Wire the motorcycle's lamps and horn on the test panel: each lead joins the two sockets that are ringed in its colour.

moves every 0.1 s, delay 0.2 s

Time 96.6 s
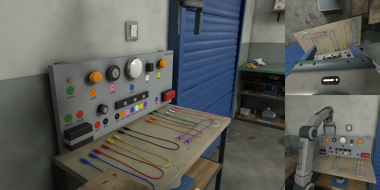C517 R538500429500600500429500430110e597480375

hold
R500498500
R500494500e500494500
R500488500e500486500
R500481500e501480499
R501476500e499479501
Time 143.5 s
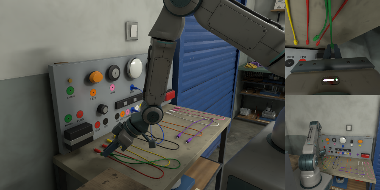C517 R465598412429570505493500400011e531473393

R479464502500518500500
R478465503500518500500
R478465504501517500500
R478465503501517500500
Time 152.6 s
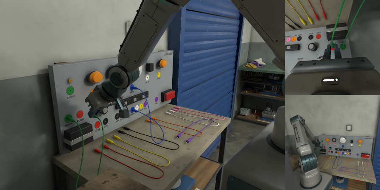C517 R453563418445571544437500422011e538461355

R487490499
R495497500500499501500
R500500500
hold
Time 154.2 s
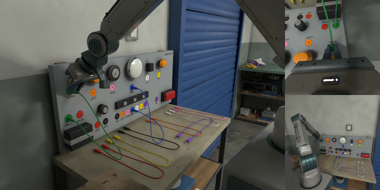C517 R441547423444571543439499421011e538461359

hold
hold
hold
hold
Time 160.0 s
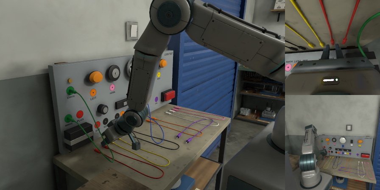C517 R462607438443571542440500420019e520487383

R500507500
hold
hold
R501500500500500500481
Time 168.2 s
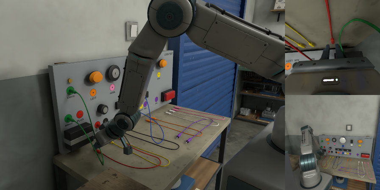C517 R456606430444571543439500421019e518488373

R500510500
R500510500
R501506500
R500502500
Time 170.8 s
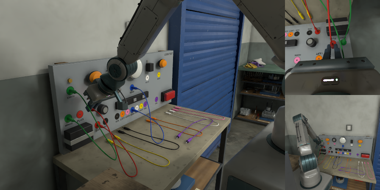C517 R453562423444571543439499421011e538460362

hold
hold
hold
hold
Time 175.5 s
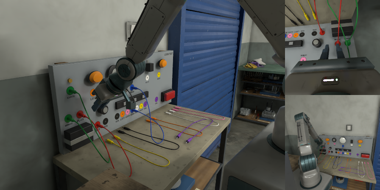C517 R464567429443570542440500420023e541457373

R529529535
R520530541500499500500
R513530543500499500500
R508529544500499500500
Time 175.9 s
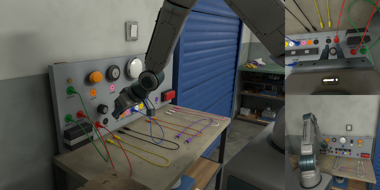C517 R477578443442570542441499419023e540462390

R505527543500499500500
R503523536500499500500
R502518527
R502509515
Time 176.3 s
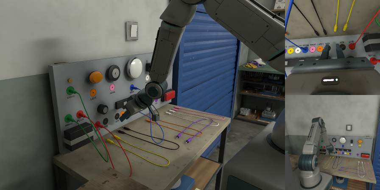C517 R480591463442570541442499418023e538472407

R501503506
hold
hold
R495511504500498500500
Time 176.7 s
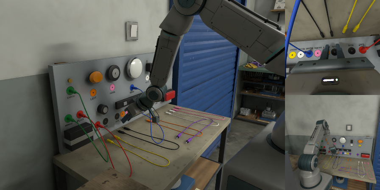C517 R480594467442570541442499418023e538475410

R489522508500497500500
R487531510500497500500
R489531509500498500500
R494526505
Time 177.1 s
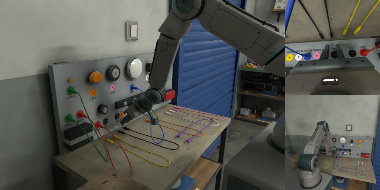C517 R477600469441570539444499417023e536482415

R498518502
R500509500
R500503499
hold
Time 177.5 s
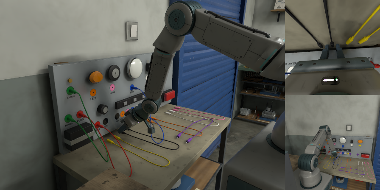C517 R475610471440570538446499416023e533490417

hold
R500500500500500500477
hold
hold
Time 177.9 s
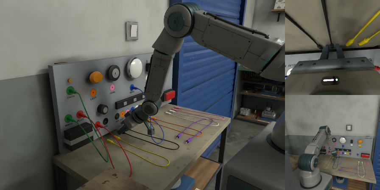C517 R475610471440570538446499416023e533490417

hold
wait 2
R508497494
R515492489
R517480487
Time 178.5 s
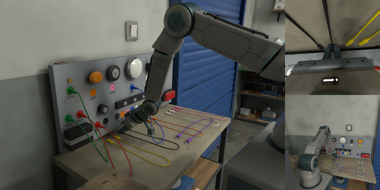C517 R475610471440570538446499416011e533489417

R513469488
R509462484500501500500
R504460478500503500500e507464468
R495459476500504499500e505466462
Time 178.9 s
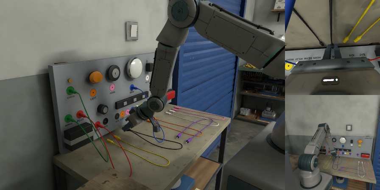C517 R481601465440570539445499416011e538477412

R487460478500504499500
R484466485500504500500
R486475490500503500500
R491486495
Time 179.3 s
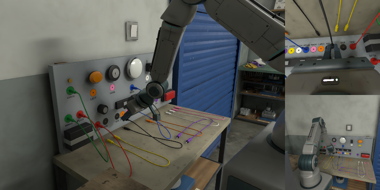C517 R479584456443571541441500419011e540465398

hold
hold
hold
hold
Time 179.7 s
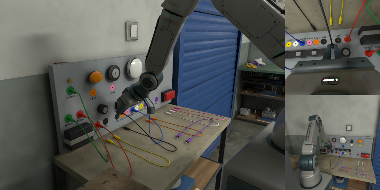C517 R476579454444571543440500420011e541463395

hold
R494509498
R488518495
R484524493
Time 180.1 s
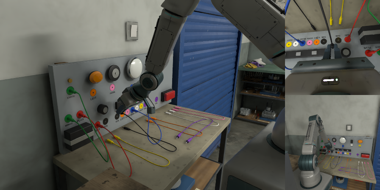C517 R476579454443571543440500420011e540464395

R484523494
R485518498
R486512502
R489505505
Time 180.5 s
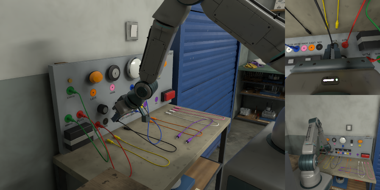C517 R469589451444571543440500420011e532472394

R492501506
R493500506
R494500505
R496500503
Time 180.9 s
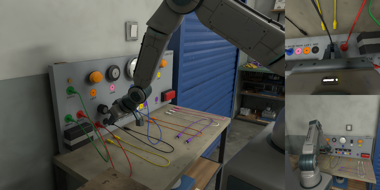C517 R465591453444571543440500420011e530475395

R497500502
hold
hold
R495500504
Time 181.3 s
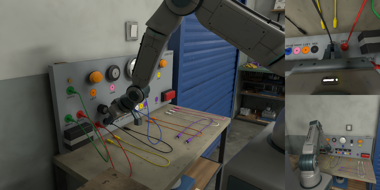C517 R464591454444571543440500420011e530476395

R492500506
R490500507
R490500508
R491500506
R492500505501500502500
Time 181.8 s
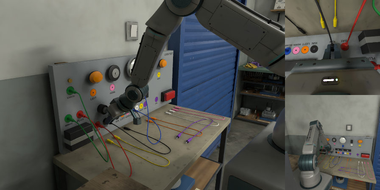C517 R462591455444572542439500420011e530476396

hold
hold
R497500502
R501500499
R502500498
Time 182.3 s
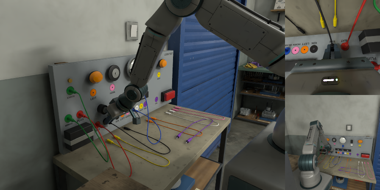C517 R462591455444572542439500420011e530476396

hold
hold
R502499499500500500513
hold
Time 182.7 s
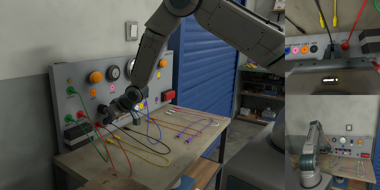C517 R463591455443570543439500420011e530476396

R501499499
hold
R501499499
R508492494
R517485488500500500477
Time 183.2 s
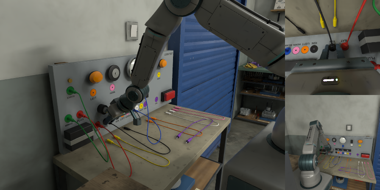C517 R463591455443570543439500420024e530476395

R527480488
R533483496
R531496518500499500500
R527510537500498500500
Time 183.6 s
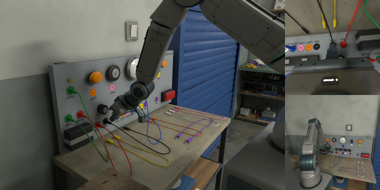C517 R471584451443570543439500420000e536467393

R522520547
R519521545500498500500
R515518537
R512514529e508515527
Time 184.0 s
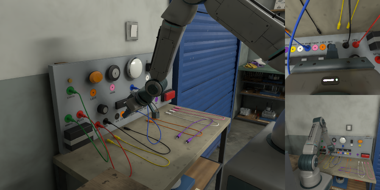C517 R482589466442570542441500419000e542471410

R506508517e504509514
R502503506500499500500e501504505
R500500500
hold
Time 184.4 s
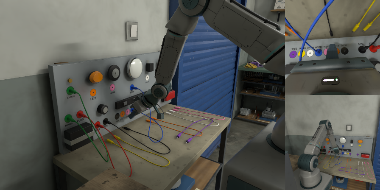C517 R486594476442570541442500419000e544476418

hold
hold
R497512502500499500500
R494524505500498500500
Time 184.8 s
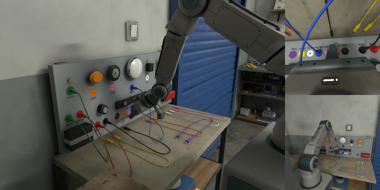C517 R486594476442570541443500418000e543476418

R493531506
R494527506500498500523
R496517504
R498508503
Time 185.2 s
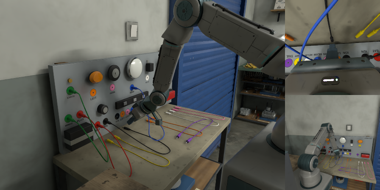C517 R483605478441570539445500417016e540485422

R497505501
R497506501
R496508503
R496508503
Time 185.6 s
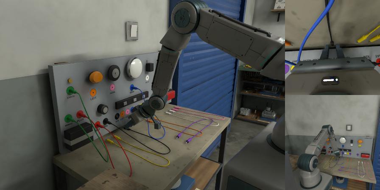C517 R482608479441570539445500416023e539488423

R497505502
hold
hold
R501500500500500500477
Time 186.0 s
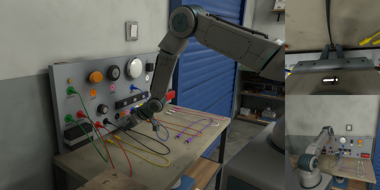C517 R480610480441570539445500416023e538491424

hold
hold
hold
hold
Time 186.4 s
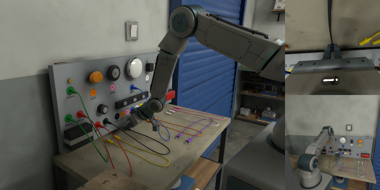C517 R480610480441570539445500416011e538491424

hold
R508498494
R515494488
R517485487
R514476487
R510469483
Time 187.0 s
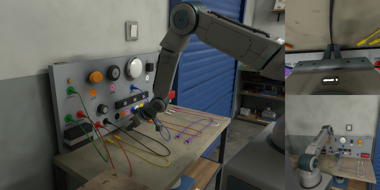C517 R485607476440570539445500416011e539486422

R505464478500501500500
R498464471500502500500
R492467466500503500500
R485469467500504500500e496474458
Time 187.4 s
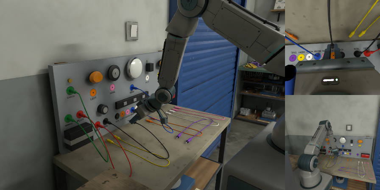C517 R488593467441570540444500417011e543472413

R480470473500504500500e496479460
R477475484500503500500
R478482493500502500500
R486491499
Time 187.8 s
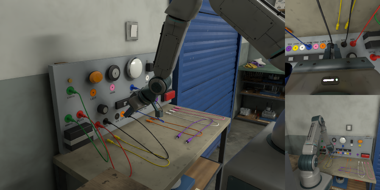C517 R481581456443570543440500420011e542464398

hold
hold
hold
hold
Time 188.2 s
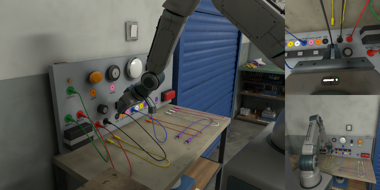C517 R477579455443570543439500421011e542463396

R500500500
hold
hold
hold
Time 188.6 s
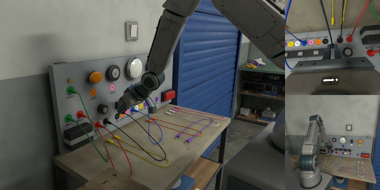C517 R477579455443570543439500421011e542463396

R502508507
R504517514
R505524520
R504523520
R500518517
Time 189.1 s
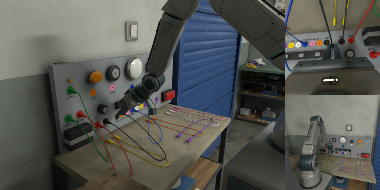C517 R478584459443570543439500421011e540468402

R496512515
R494506511
R493502508
R493499506
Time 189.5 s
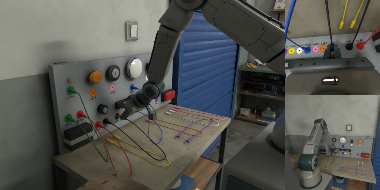C517 R477591467443570543439500421011e538473408

R494500505
R496500503
R497500502
hold
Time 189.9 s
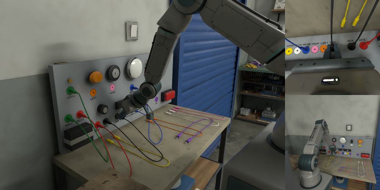C517 R475591469443570543439500421011e538475409

hold
R495500504
R492500506
R491500507
R491500507
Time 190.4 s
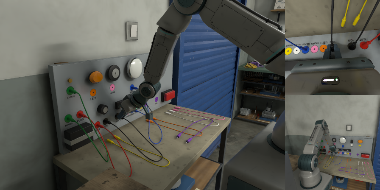C517 R474591469444571543439500421011e538475409

R492500506
hold
hold
R497500502
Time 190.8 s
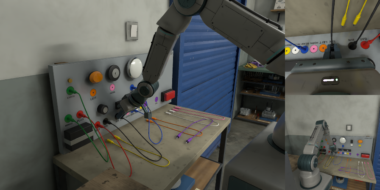C517 R473591470444571543439500421011e538475410

R501500499
R502500498
hold
hold
R501499499500500500512
